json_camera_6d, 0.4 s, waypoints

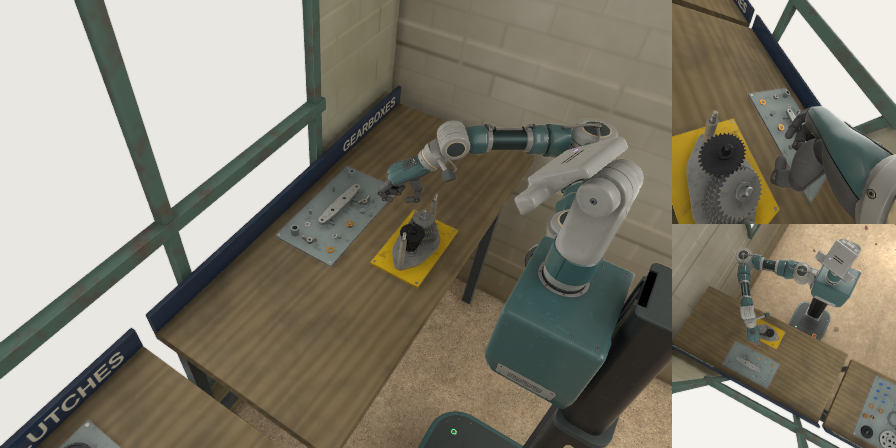R 162 -56 1369, -6 70 71, -100 -5 -3, 17, tips 17 24 107, 17 69 108, 6 43 74, -10 40 66, -22 40 59. Base. Camera 1091, 0 -68 -73
{"arm": {"position": [0.162, -0.056, 1.369], "rotation": [-0.015, 0.708, -0.706, -0.998, -0.050, -0.029], "gripper": 0.017, "thumb": [0.017, 0.024, 0.107], "index": [0.017, 0.069, 0.108], "middle": [0.006, 0.043, 0.074], "ring": [-0.010, 0.040, 0.066], "little": [-0.022, 0.040, 0.059]}, "base": [0.000, 0.000, 0.000]}

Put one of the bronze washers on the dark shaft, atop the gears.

{"arm": {"position": [0.024, 0.015, 1.383], "rotation": [0.310, 0.749, -0.585, -0.949, 0.211, -0.233], "gripper": 0.017, "thumb": [0.017, 0.024, 0.107], "index": [0.017, 0.069, 0.108], "middle": [0.006, 0.044, 0.074], "ring": [-0.010, 0.040, 0.065], "little": [-0.021, 0.039, 0.058]}, "base": [0.000, 0.000, 0.000]}
